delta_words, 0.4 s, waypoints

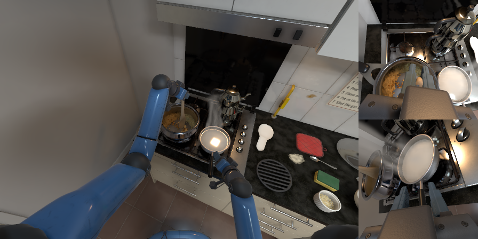R 197 710 355, -8 57 82, 76 56 -32, 42. L 31 546 622, 45 72 53, 77 0 -64, 14. Base. Head 0 50. Camera 911, 0 77 64, 100 0 0

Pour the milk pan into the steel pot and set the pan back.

R right 0 L left 11 away 23 tipaway 0 close 13 B500500500 E501500
